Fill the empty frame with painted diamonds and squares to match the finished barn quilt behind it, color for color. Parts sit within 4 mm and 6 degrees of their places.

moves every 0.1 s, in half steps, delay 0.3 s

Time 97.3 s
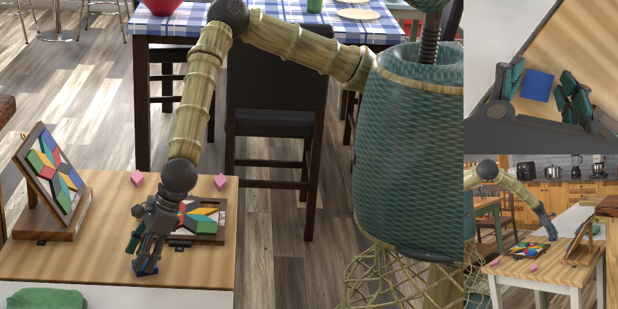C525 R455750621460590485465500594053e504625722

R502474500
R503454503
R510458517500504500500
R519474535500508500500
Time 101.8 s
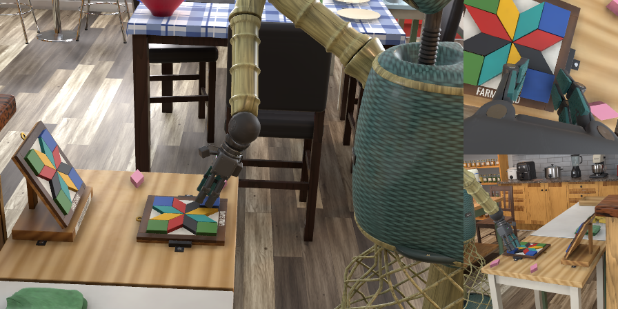C525 R492745698457590501503500600053e525607781

R500486500
hold
hold
hold
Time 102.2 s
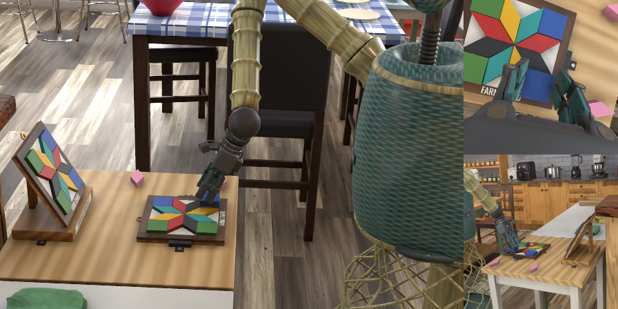C525 R492742698457590501503500600053e528604781

hold
hold
R502502500500500502500
R503506503499500504500
R503508503
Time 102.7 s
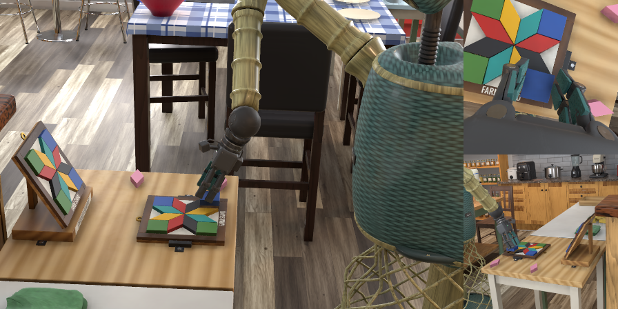C525 R492742698457590501503500600053e528604781

R502510500
R500510498
R497508495
R497508495
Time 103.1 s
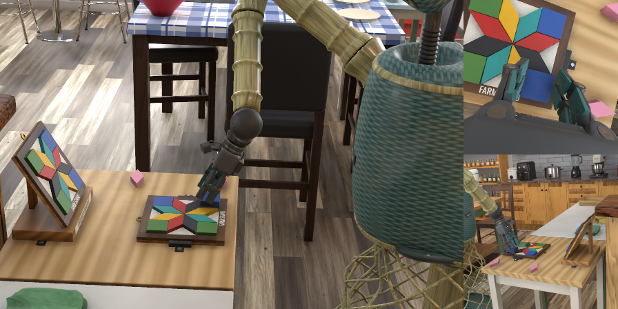C525 R493743698455590501503500600053e527606782

R499510498
R500510500
hold
hold
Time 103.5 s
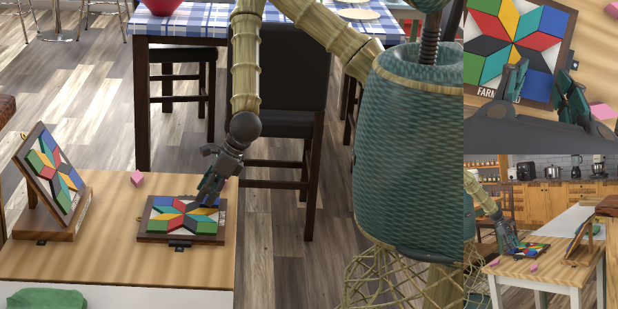C525 R492746698456590501503500600053e525608781

hold
hold
R500500498502500500513
hold
hold
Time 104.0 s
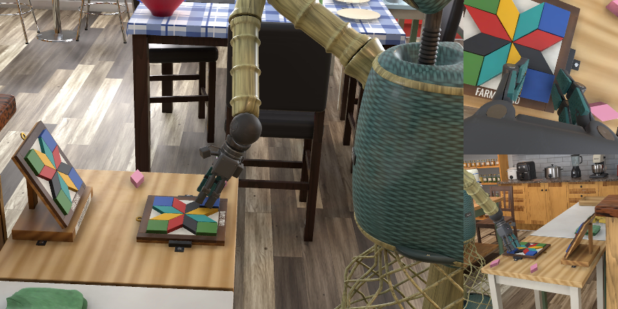C525 R493746698456590501503500600053e525609781

hold
R500494502
R500480500
R499462494500500500540
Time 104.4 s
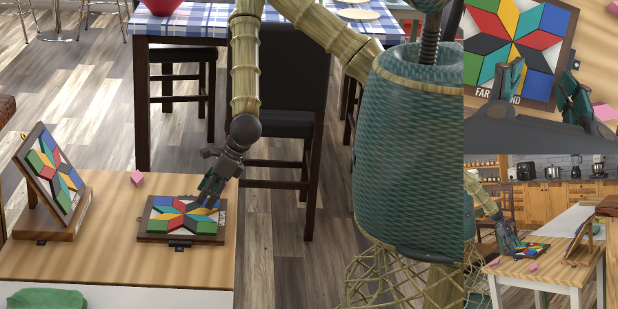C525 R493746698455589502502499600066e524609781

R497444485498500500540
R492428473498500500540
R489414460500500498533
R487412452
